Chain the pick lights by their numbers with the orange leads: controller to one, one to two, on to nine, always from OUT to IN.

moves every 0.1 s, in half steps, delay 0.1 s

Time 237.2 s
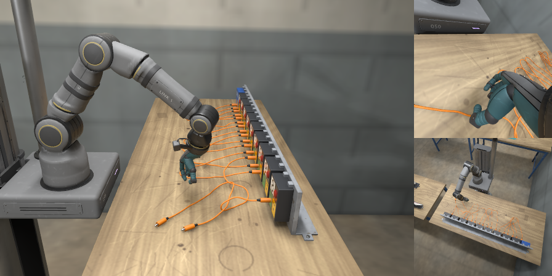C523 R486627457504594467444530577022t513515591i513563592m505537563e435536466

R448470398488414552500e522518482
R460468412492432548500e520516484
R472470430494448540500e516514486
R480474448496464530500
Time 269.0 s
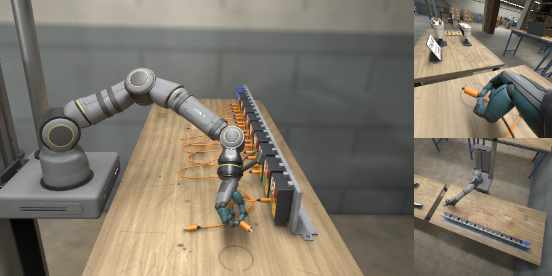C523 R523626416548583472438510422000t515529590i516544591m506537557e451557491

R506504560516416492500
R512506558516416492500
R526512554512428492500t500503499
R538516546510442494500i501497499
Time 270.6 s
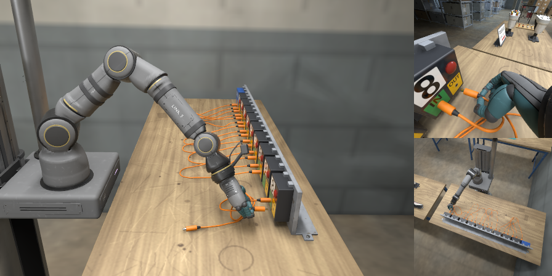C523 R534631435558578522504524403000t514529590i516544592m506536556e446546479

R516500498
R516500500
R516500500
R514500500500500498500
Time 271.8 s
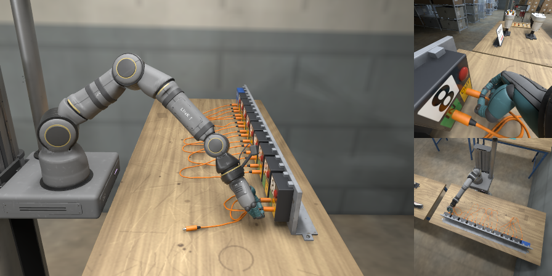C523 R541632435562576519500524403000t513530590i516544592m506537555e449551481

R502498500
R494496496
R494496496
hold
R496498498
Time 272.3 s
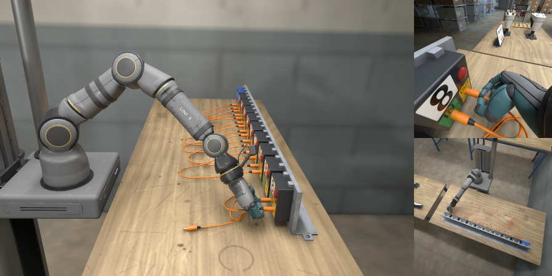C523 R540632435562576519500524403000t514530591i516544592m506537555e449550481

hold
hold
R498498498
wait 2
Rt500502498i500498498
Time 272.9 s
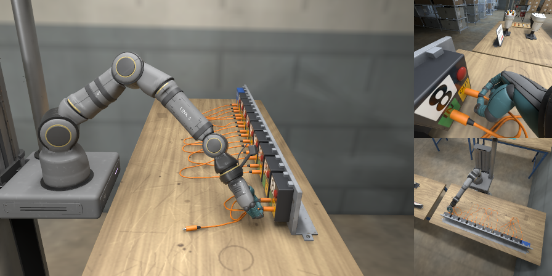C523 R540632435562576519500524403000t514530591i516544592m506537555e449550481

R496494500t500495501i499507500m500499503
R486482500500498500500t499487501i497517500m500499506
R470466498500494500500t499485501i497520500
R448456494498474502500m500500504
R432454494496454502500i499507499
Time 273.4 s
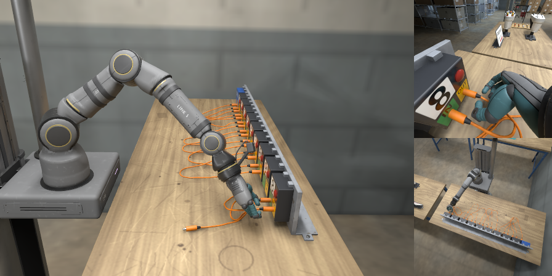C523 R537628435562576521503524403018t514518592i514561592m506536561e444544479

R438464492496442502500t500497499
R458478494494442500500t500499499
R476488494494444500500
R484494496494444500500
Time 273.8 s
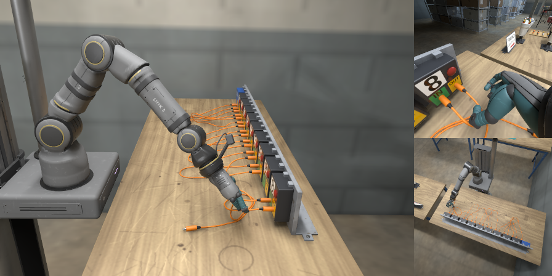C523 R526623434551578537534521408024t513514591i513565591m506536562e432535460

R486494494494440500500e451512376
R488496494494438500500
R488498494496434500500
R488498492496422498500
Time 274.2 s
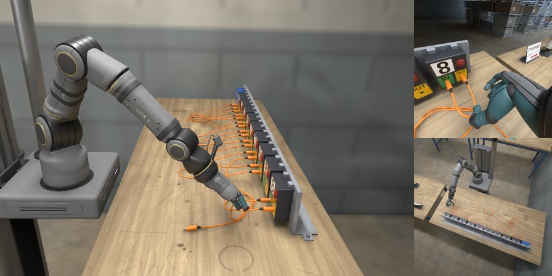C523 R523623434535580549564518425024t513514591i513565591m506536562e425538440

R486498490494412496500
R486498488494404494500
R484500488494402494500
R484502490494402494500
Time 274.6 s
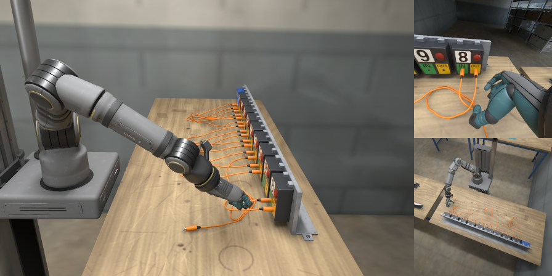C523 R519623433507582556594514468024t513514591i513565591m506536562e419553419

R482504492494402494500
R482506494494402492500
R482506496496402492500
R480506496496400490500
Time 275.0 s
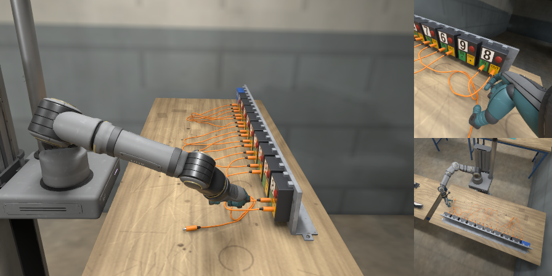C523 R515624431478585548596510527024t513514591i513565591m506536562e427569415

R480506496496400490500
R478506496496402490500
R474510496498402492500
R468516494498404492500
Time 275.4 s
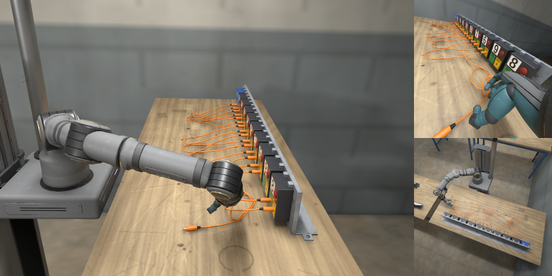C523 R511625429461588526564505577024t513514591i513565591m506536562e443579423

R464522494498412492500
R464528492500428494500
R466528492500450496500
R478520496500472498500
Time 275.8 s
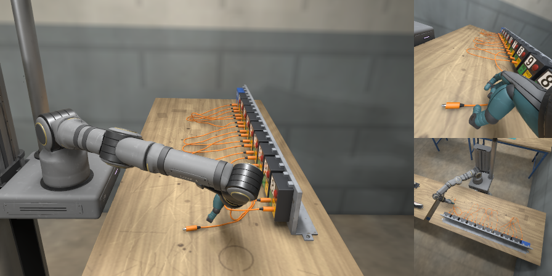C523 R505630427457590505519503598024t513514591i513565591m506536562e453587433

hold
R498500500
hold
hold
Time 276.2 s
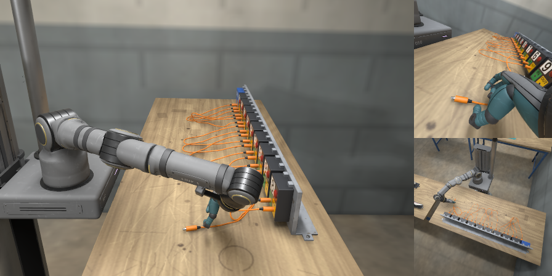C523 R503632427458591502511503599024t513514591i513565591m506536562e452586432

hold
R496506500500498500500t500504500i500496500
R490514502500494500500t501505500i501495500
R484524502500490500500
R480530502500490500500i500495500
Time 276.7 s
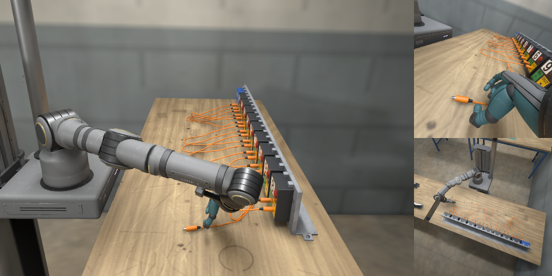C523 R502633427458591501509503600019t514517591i514561591m506536562e450585430

R482534502500490500500t500501500i500495500
R484532502500492500500t500502500
R490528502500494500500t500503500i501495500
R494524500t500503500i500495501
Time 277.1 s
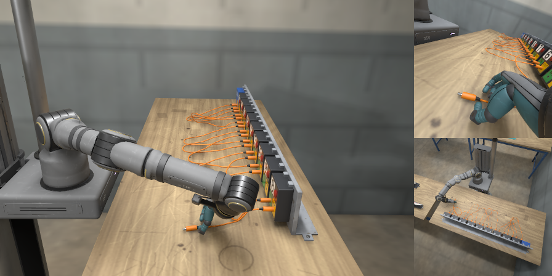C523 R499639427458591498503503600014t514520591i514556591m506536562e448585427

Rt500504500
R500506500i501495500
Rt501504500i501495500
Ri500495500
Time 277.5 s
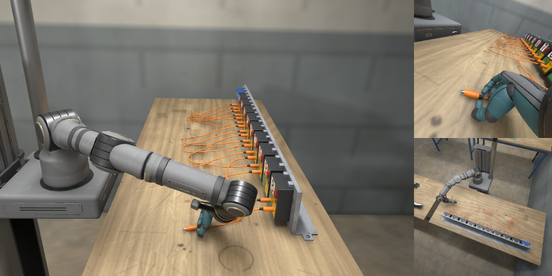C523 R498641427458591498502503600007t514524591i515551591m506536562e448586427

Rt500503500i500495500
Rt499503500i500496501
Rt499503500i500496500
Rt500499500i500500501
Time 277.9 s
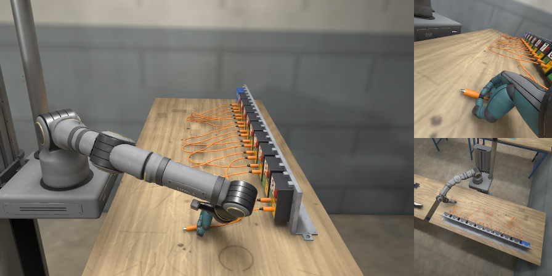C523 R498641427458591498502503600001t515527591i516546591m506536562e448586427

Rt500501499i500499499m500500499
R500500500t500502499i500498499m500500497
R500486498t500503499i501497499
R500468500t500503499m500500497
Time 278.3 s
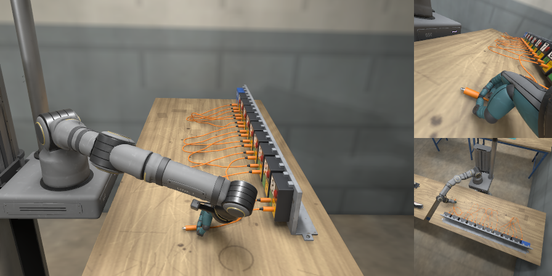C523 R498641427458591498502503600000t515528590i516544591m506537560e448586427

R500444500m500500497
R500430500e494474498
R500432500
R500448500
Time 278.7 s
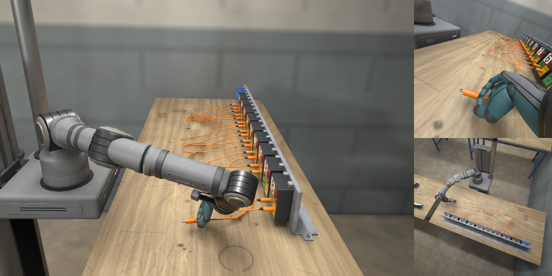C523 R498631427458591498502503600000t515528590i517544591m506537557e447581426

R500470500
hold
hold
hold
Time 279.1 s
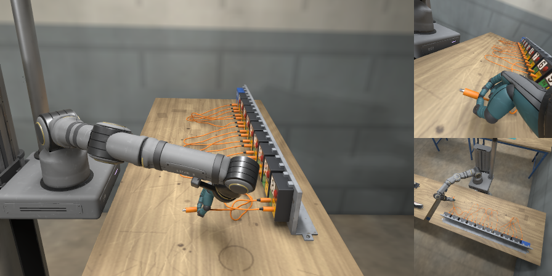C523 R498626427458591498502503600000t515528590i517544591m506537557e447580427

R504500506500514502500
R508500512498530502500
R514500520498552504500
R518498526498568504500
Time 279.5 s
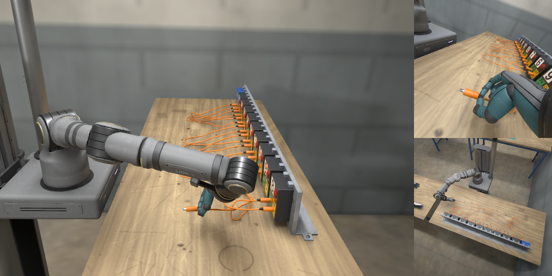C523 R499626428457590502513504599000t515528590i517544591m506537557e444578424

R520500532498580504500
R522498534498586504500
R522500534498588506500e426456464
R522500534498588506500i500497499
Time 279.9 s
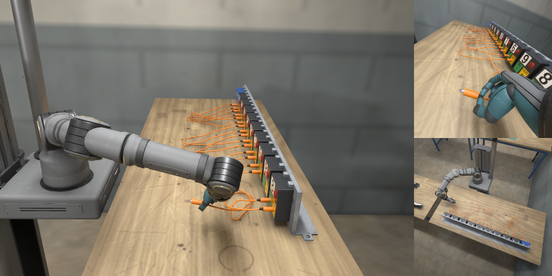C523 R503626435460589521557507582000t515528590i517544591m506537557e432571417

R520500536498588504500t500503499
R520498536496588504500t500504499m500500499
R520498536498588504500i500496498
R520500534498586504500m500501499
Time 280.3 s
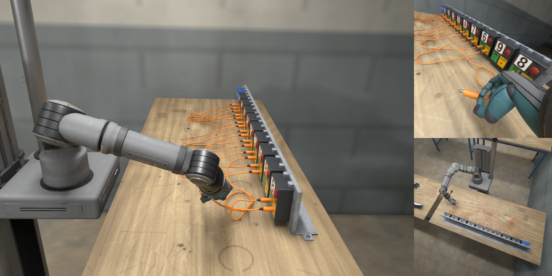C523 R507626442472588538591511540000t514528590i516544591m506537556e422559417

R518502534500586504500
R520500536500586506500
R520500536502586506500
R520500536502586504500
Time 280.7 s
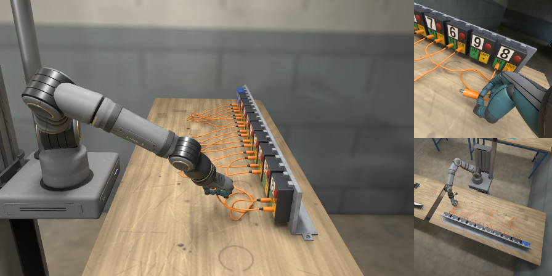C523 R511627448492588547598515489000t514528590i516543591m506537555e420544428

R518500532504580502500
R518500530504574502500
R516498526504566502500
R516496524502560500500e525474620
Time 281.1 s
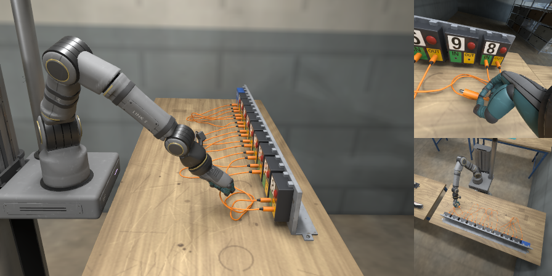C523 R515627454513587548582518445000t514528590i516543591m506537555e425534450

R514494522502554500500
R514496522502552500500
R514498524502554502500e517502606
R516498526502558502500
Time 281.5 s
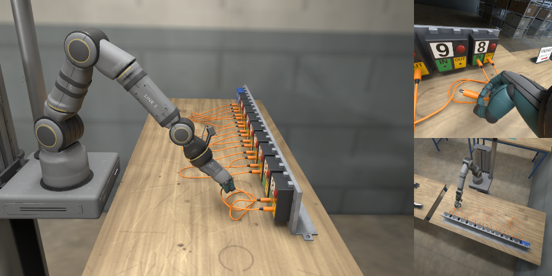C523 R518627458528586543559520422000t514528590i516543591m506537555e428532469

R518500526502566504500
R524500532504574502500
R532504538504578502500
R542512542502574502500
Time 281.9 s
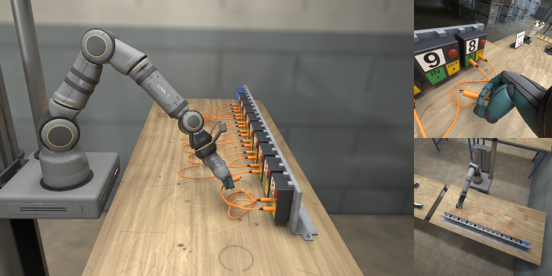C523 R522627463542586531522523405000t514528590i516543591m506537555e432536486

R546520540502562502500
R546524532502546500500
R538524524502530500500
R524516512
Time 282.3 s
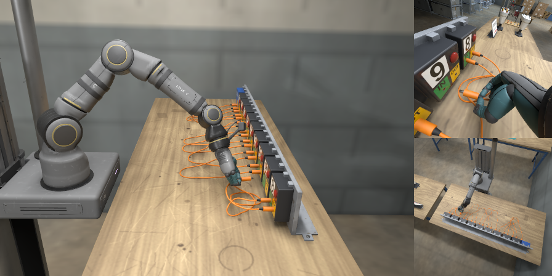C523 R530630469550586515487524404000t514528590i516543591m506537555e441547495

Rm500500499
R502500500t501503499i501497499m499500500
R500498500500500498500m500499501
hold
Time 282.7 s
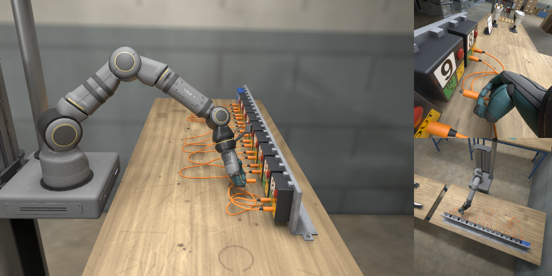C523 R532631470550586513483525405000t514528590i516543592m505537555e442548495

hold
R500500498
hold
hold
hold
